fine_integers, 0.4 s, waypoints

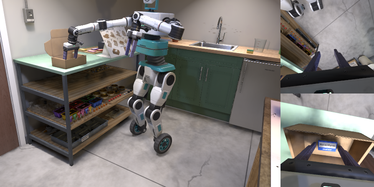R 660 -284 871, 9 -22 -97, 92 40 0, 98. L 403 179 1001, 24 -3 -97, 11 99 0, 60. Base. Camera 1283 1402 1307, -59 -72 -37, -79 62 5
65951,-28390,87077,16104,24501,-2012,9784,40269,17895,100133,1623,28931,-238,5992,0,0,0

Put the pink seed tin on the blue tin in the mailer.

65886,-28415,97215,16079,24472,-1971,9784,40272,17889,100137,1624,28931,-237,5992,17,3,2
